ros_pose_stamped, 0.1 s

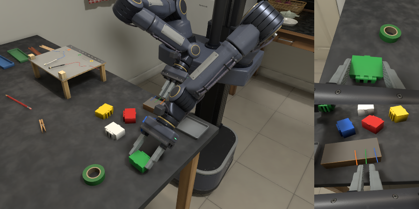R 408 -13 32, 79 -6 -60, -8 -100 0, 10. L 731 116 31, 80 -13 -59, -17 -99 0, 60. Camera 1122 426 603, -67 -44 -59, -57 82 2
right_pose: {position: {x: 0.4084, y: -0.0135, z: 0.0316}, orientation: {x: 0.895, y: -0.035, z: 0.444, w: 0.018}}
right_gripper: {position: 0.0102}
left_pose: {position: {x: 0.7312, y: 0.1163, z: 0.0315}, orientation: {x: 0.889, y: -0.074, z: 0.451, w: 0.038}}
left_gripper: {position: 0.0597}

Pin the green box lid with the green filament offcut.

right_pose: {position: {x: 0.4153, y: -0.0137, z: 0.0280}, orientation: {x: 0.895, y: -0.035, z: 0.444, w: 0.018}}
left_pose: {position: {x: 0.7270, y: 0.1244, z: 0.0264}, orientation: {x: 0.882, y: -0.116, z: 0.452, w: 0.061}}
left_gripper: {position: 0.0547}
